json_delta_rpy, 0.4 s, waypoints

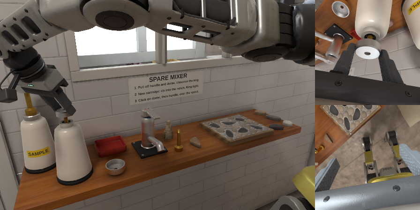R 335 67 377, 0 0 -100, 0 -100 0, 110. L 124 692 211, 44 -20 -88, 41 91 0, 44. Base. Camera -394 412 406, 94 5 -34, 5 -100 -2

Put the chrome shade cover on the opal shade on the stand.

{"right": {"position": {"x": 0.0, "y": -0.3, "z": 0.0}}, "left": {"position": {"x": 0.1, "y": 0.9, "z": -1.5}, "rotation": {"roll": 0.4, "pitch": 0.2, "yaw": 0.3}, "grip": 0.33}}
